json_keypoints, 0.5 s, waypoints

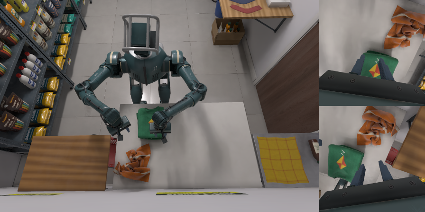R 535 -111 246, 11 7 -99, 53 -85 0, 40. L 541 95 212, 12 0 -99, 1 -100 0, 41. Base. Camera 781 103 1182, -40 -1 -92, 1 100 -2
{"right": {"points": [520.9, -120.1, 364.8, 518.7, -86.0, 245.9, 550.4, -136.7, 245.8]}, "left": {"points": [526.3, 94.5, 330.8, 541.0, 64.6, 211.6, 540.4, 125.1, 211.8]}, "base": [0.0, 0.0, 0.000]}

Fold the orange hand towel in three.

{"right": {"points": [601.3, -169.3, 341.0, 589.8, -144.7, 220.3, 625.4, -192.7, 221.9]}, "left": {"points": [579.3, -1.2, 190.7, 580.1, -31.5, 70.7, 579.7, 29.0, 70.7]}, "base": [-0.2, 0.0, 0.000]}
